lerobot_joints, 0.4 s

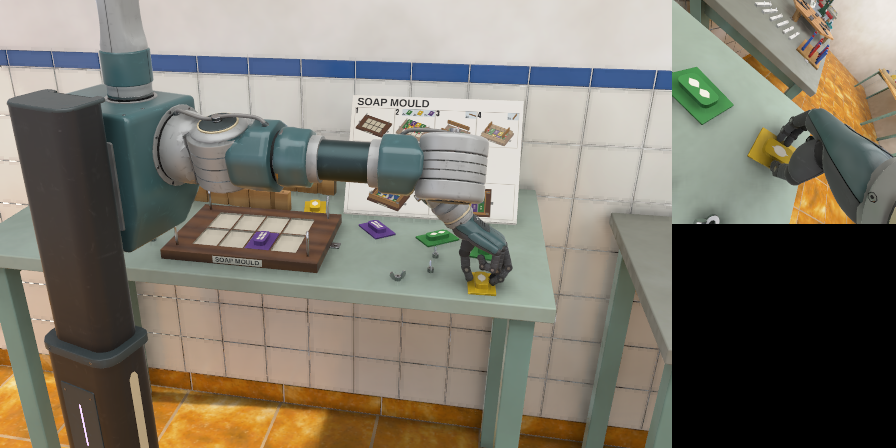R joints 103 81 -128 106 -133 75 -69, 449 -485 21, 0 1 -100, 31 -95 -1, 31, tips 15 24 125, 24 70 125, 7 69 126, -10 40 66, -22 39 60. Torso joints 700. Base. Camera -718 -756 669, 81 41 -42, 45 -89 -1
{"j1.pos": 103.1, "j2.pos": 80.5, "j3.pos": -127.9, "j4.pos": 106.0, "j5.pos": -132.6, "j6.pos": 75.0, "j7.pos": -68.8, "grip.pos": 32, "thumb_x.pos": 15.1, "thumb_y.pos": 23.5, "thumb_z.pos": 124.5, "index_x.pos": 23.6, "index_y.pos": 69.7, "index_z.pos": 125.3, "middle_x.pos": 6.7, "middle_y.pos": 68.8, "middle_z.pos": 125.6, "ring_x.pos": -10.3, "ring_y.pos": 40.4, "ring_z.pos": 66.1, "little_x.pos": -21.6, "little_y.pos": 39.3, "little_z.pos": 59.5, "t1.pos": 700.0, "forward.pos": 0.0, "left.pos": 0.0, "turn_left.pos": 0.0}

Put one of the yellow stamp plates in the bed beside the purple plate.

{"j1.pos": 103.1, "j2.pos": 80.5, "j3.pos": -127.9, "j4.pos": 106.1, "j5.pos": -132.6, "j6.pos": 75.0, "j7.pos": -68.8, "grip.pos": 8, "thumb_x.pos": 15.2, "thumb_y.pos": 28.0, "thumb_z.pos": 124.1, "index_x.pos": 23.6, "index_y.pos": 61.8, "index_z.pos": 125.3, "middle_x.pos": 6.7, "middle_y.pos": 61.8, "middle_z.pos": 125.3, "ring_x.pos": -10.3, "ring_y.pos": 40.4, "ring_z.pos": 66.2, "little_x.pos": -21.5, "little_y.pos": 39.7, "little_z.pos": 59.1, "t1.pos": 700.0, "forward.pos": 0.0, "left.pos": 0.1, "turn_left.pos": 0.0}
